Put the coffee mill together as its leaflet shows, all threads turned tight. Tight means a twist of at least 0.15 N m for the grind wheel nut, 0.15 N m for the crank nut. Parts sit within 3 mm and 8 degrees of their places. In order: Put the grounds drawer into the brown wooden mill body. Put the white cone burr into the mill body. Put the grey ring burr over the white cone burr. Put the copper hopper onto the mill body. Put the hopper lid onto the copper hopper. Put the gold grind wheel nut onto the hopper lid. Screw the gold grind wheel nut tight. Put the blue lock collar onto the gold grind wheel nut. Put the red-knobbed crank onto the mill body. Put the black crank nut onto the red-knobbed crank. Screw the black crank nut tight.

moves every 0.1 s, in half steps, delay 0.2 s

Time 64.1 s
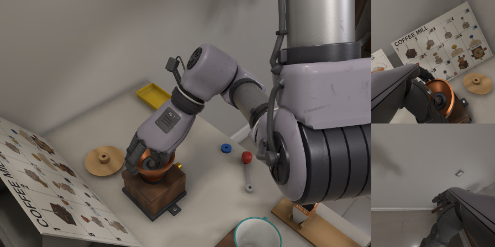C545 R662575487500600500487500599096t515488623i526605624m505606625r484606622l460602603e708477412 L485641366488599512572500569090t515504624i525400625m505399626r488457556l472460551e534569305

Lt500501500i500499500m500498500
Lt500505499i500496499m500496500r500500501l500500501
Lt501506498r500501505l500501504
Lt500505499r500501505l500502505
Lr500501506l500501505
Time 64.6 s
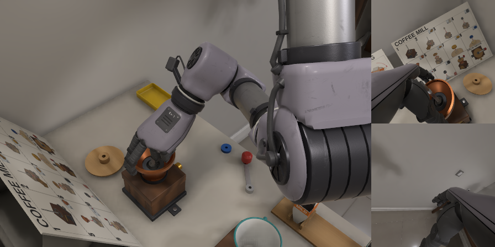C545 R662574487500600500487500599096t515488623i526605624m505606625r484606622l460602603e708477412 L485641366488599513572500569096t515509624i526395625m505395625r488458557l473461552e534569305

Lr500501505l500500504
Lr500501504l500500503
Ll500500502
Lr500500501
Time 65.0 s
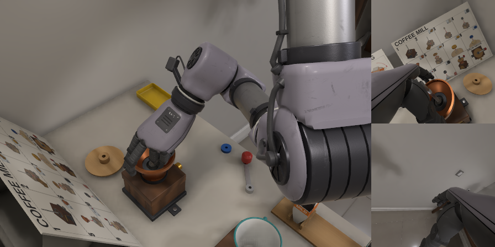C545 R662574487500600500487500599096t515488623i526605624m505606625r484606622l460602603e708477412 L485641366488599513572500569096t515513623i526394624m505394625r489460564l473462558e534569305

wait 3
L504480497
L505458496
L505446496
L501444498
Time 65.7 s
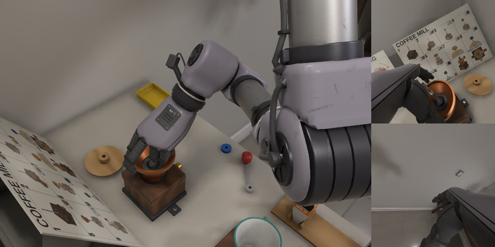C545 R662574487500600500487500599096t515488623i526605624m505606625r484606622l460602603e708477412 L485638366488599513572500569096t515513623i526394624m505394625r489460566l473462559e535568305

L501452498
L500462500
L499478502
hold
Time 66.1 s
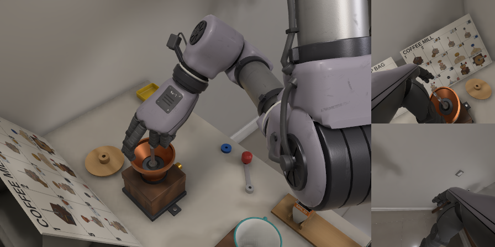C545 R662575487500600500487500599096t515488623i526605624m505606625r484606622l460602603e708477412 L486627365488599513572500569096t515513623i526394624m505394625r489460566l473462559e537566302

hold
hold
L500500500
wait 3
Lm500508500
Lm500530494
Li500501500m500552474
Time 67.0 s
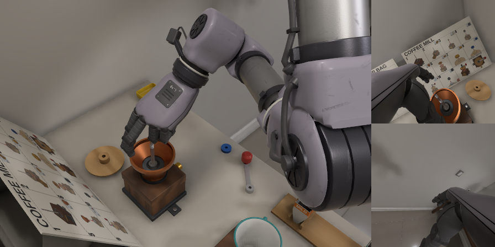C545 R662574487500600500487500599096t515488623i526605624m505606625r484606622l460602603e708477412 L485625366488599513572500569096t515513623i526394624m505396625r489460566l473462559e537565302

Lm500549454
Lm500528459
hold
Lm500502493
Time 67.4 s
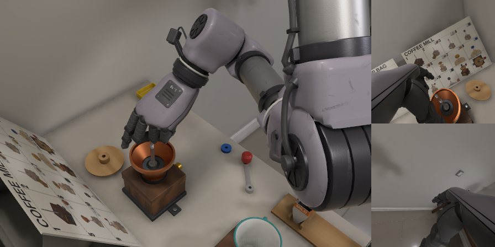C545 R662574487500600500487500599096t515488623i526605624m505606625r484606622l460602603e708477412 L485625366488599512572500569073t515513623i526396624m505453588r489460566l473462559e537565302

hold
Lm500500499
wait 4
L477510513t500491501i499508501
L455522530t500488501i499511501
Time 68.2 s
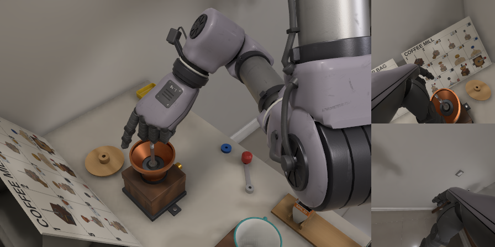C545 R662574487500600500487500599096t515488623i526605624m505606625r484606622l460602603e708477412 L485625366488599513572500569071t515513623i526396624m505457575r489460566l473462559e537565302

L435530542t500487501i499512501
L430540547501500498500t500489500i499511500
L427556548t500489500i499511500
L436566541501498498500t500489500i499510500
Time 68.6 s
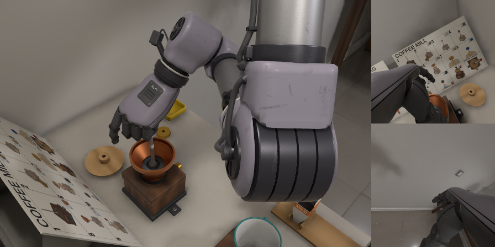C545 R662574487500600500487500599096t515488623i526605624m505606625r484606622l460602603e708477412 L473632374489599513572499569049t515497624i524410626m505457575r489460566l473462559e517571308

L445578536t500489500i499510500
L451582533t500495500i500505500
L456582529501500498500t500498500i500505500
L462572525t500499500
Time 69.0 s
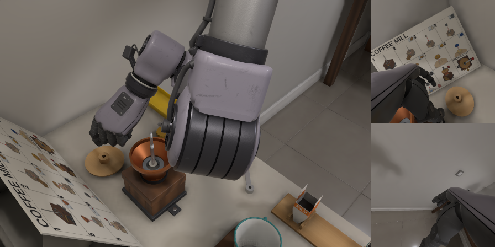C545 R662575487500600500487500599096t515488623i526605624m505606625r484606622l460602603e708477412 L461646381489599513571498570031t515486624i523422626m505457575r489460566l473462559e508574316

L469556520t500498500i500503500
L478542516502500501500t500496500
L487524507t500496500i500505499m500500499
Lt499500500i500501500m500500499
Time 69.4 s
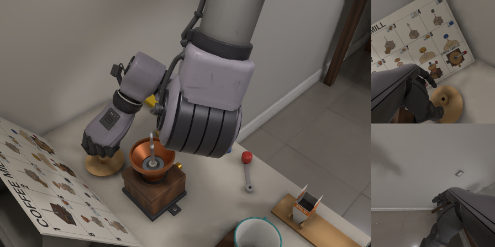C545 R662574487500600500487500599096t515488623i526605624m505606625r484606622l460602603e708477412 L453661386490599513571497570028t515484624i523426626m505457575r489460566l473462559e505579328

Lt500499500i500499500m500499500
Lm500500501
L502502501i500501500
L502512501501500498500t500496500i500503500
L502522501i500504500m500500499
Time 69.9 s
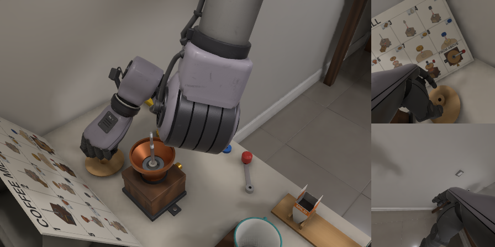C545 R662575487500600500487500599096t515488623i526605624m505606625r484606622l460602603e708477412 L452663387490599514571497570025t515481624i523426625m505456574r489460566l473462559e504580330

L500526500t500499500i500500501
L500524500t500498500i500502500
L500520500t500496500i500505500
L500516500i499506500m500500501
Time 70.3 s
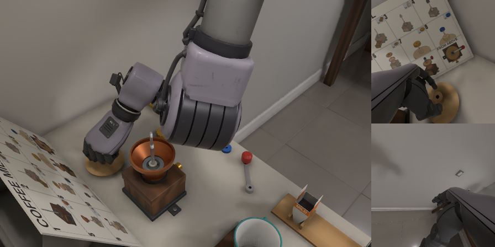C545 R662574487500600500487500599096t515488623i526605624m505606625r484606622l460602603e708477412 L452668387491599514571496570021t515478624i523429626m505456574r489460566l473462559e505580333

Lt500496500i500505500
L500502500t500496500i500506500
Lt500496500i500506500
Lt500499500i500502499
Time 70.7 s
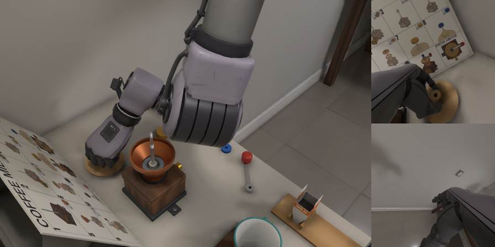C545 R662574487500600500487500599096t515488623i526605624m505606625r484606622l460602603e708477412 L452670387491599514571496570013t515474624i522435626m505456575r489460566l473462559e506581335

Lt501495499i500506498m500500499r500500499
Lt501491497i499510496m500500497r500500497l500500498
Lt501489497i499511496
Lm500500497r500500497l500500497
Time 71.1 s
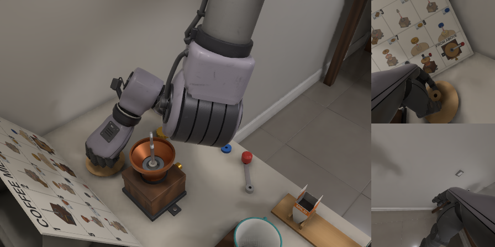C545 R662574487500600500487500599096t515488623i526605624m505606625r484606622l460602603e708477412 L452670387491599514571496570011t515473624i522437626m505456574r489460565l473462559e506581335

L500494500t502488498i499511497m500500497r500500497
L504470497t502488497m500500497l500500498
L508444493500502500500m500500497r500500497l500500498
L516422486500508500500
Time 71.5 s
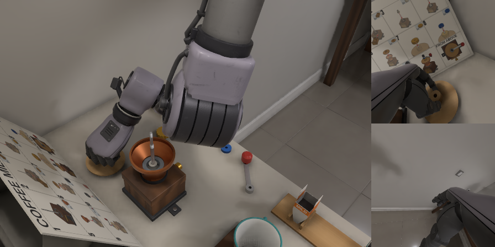C545 R662574487500600500487500599096t515488623i526605624m505606625r484606622l460602603e708477412 L453669387491599514571496570010t514472624i522438626m505456570r489460561l473462556e506581334

L525406482500514500500i499512496m500500497r500499497l500499498
L532398478500516500500
L531400480500516500500m500500497l500499498
L529400479500514500500m500500497r500499499l500499498
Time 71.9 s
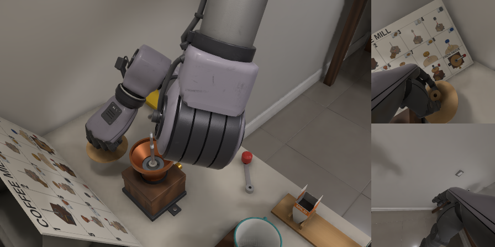C545 R662575487500600500487500599096t515488623i526605624m505606625r484606622l460602603e708477412 L458648383492598515577496564009t514471624i522438626m505456566r488459557l473462553e504574318

L533400477500514500500
L533402477500516500500m500499499r500499499l500499499
L539406473498516499500
L553432464498516499500
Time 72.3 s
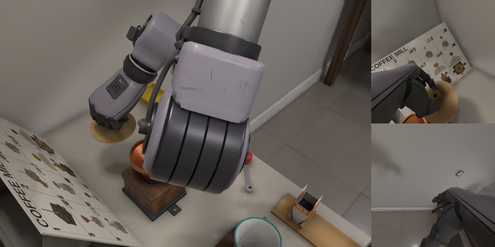C545 R662574487500600500487500599096t515488623i526605624m505606625r484606622l460602603e708477412 L464629379493598516583497556009t514471624i522438626m505456563r488458556l472461551e503567308

L567460454500516500500
L567488454500512500500
L554506463500510500500
L543510471500508500500
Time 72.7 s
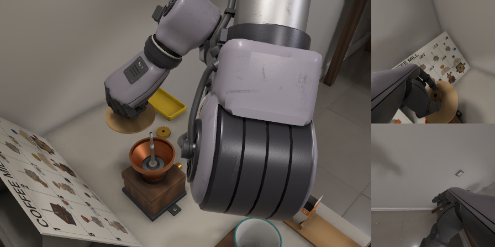C545 R662574487500600500487500599096t515488623i526605624m505606625r484606622l460602603e708477412 L476616371495599516589497546010t514471624i522438626m505455563r488458556l472460551e513560296

L533508477500506500500
L517504489
Lt503489498r500499500
hold
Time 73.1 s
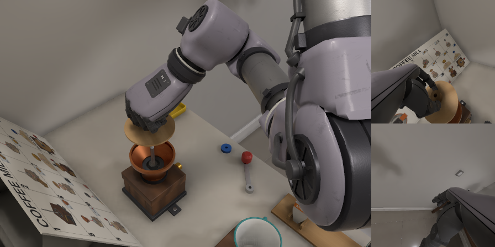C545 R662574487500600500487500599096t515488623i526605624m505606625r484606622l460602603e708477412 L485618365496599516591497541010t514471624i522438626m505455563r488458556l472460551e533555291

hold
hold
L498502499
L497504501
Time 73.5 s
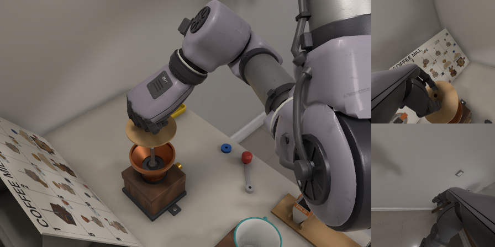C545 R662574487500600500487500599096t515488623i526605624m505606625r484606622l460602603e708477412 L485618365496599517591497541010t515472625i522438626m505455563r488457556l472460551e535555291

L497506501502500501500
L500508500
L501510498
L500510500
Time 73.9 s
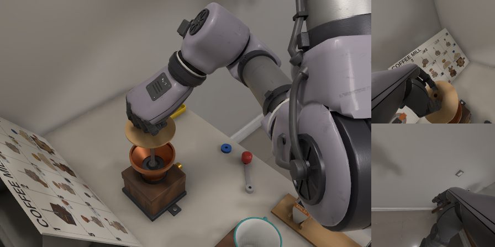C545 R662574487500600500487500599096t515488623i526605624m505606625r484606622l460602603e708477412 L485619365496598517591497541010t515472625i522438626m505455563r488457556l472460551e534555291

L499510502
L500510500
L500510500
L500510500
